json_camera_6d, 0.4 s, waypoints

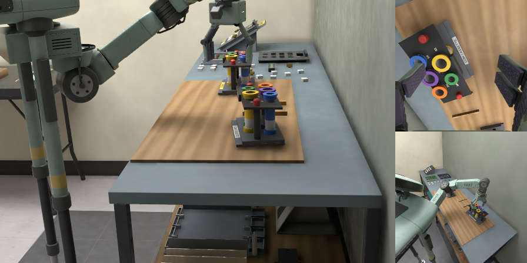R 82 -195 1434, 4 95 31, -90 -10 42, 100. Base. Camera 502, -5 -95 -31
{"arm": {"position": [0.082, -0.195, 1.434], "rotation": [-0.432, 0.297, -0.852, -0.901, -0.097, 0.423], "gripper": 0.100}, "base": [0.000, 0.000, 0.000]}

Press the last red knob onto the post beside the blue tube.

{"done": true}
